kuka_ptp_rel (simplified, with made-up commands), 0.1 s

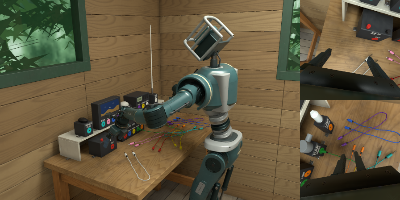R joints 49 49 -64 125 38 -115 119, 404 -270 962, 27 -43 -86, -86 -52 -1, 27. L joints 8 84 -24 119 59 -54 39, 439 397 964, 50 -1 -87, 0 -100 1, 110. Torso joints 466. Base. Camera -493 1423 1559, 53 -80 -26, -84 -55 -3

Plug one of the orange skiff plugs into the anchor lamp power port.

R: PTP_REL {A1 0.22, A2 1.08, A3 -1.95, A4 -1.41, A5 1.42, A6 0.61, A7 5.40}
L: PTP_REL {A1 0.06, A2 -0.23, A3 -0.03, A4 -0.13, A5 -0.08, A6 -0.11, A7 -0.12}
